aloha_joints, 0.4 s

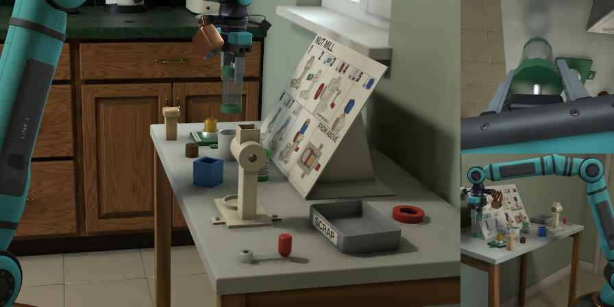R joints -54 17 84 0 80 -159, 506 622 136, 0 0 -100, 56 -83 0, 54. Camera 624 -1289 541, -6 95 -30, 100 7 3
[-0.949, 0.290, 1.458, 0.003, 1.390, -2.783, 0.49]

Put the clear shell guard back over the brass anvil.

[-0.919, 0.134, 1.626, -0.005, 1.378, -2.773, 0.42]
